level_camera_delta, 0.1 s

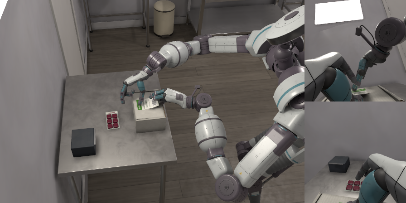R -105 1170 1169, -9 81 -58, -99 -15 -4, 43, tips 23 15 153, 21 102 155, 9 55 93. L 21 1161 1180, -77 55 32, 63 74 25, 22, tips 22 -27 153, 23 -85 155, 9 -54 93. Base. Camera 1296, 0 71 71, 100 0 0

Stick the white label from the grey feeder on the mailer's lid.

R499503500500500501500t497500499i500500499m500500500 L500502500500500500501t500501501i500501500m500500500 B500500500
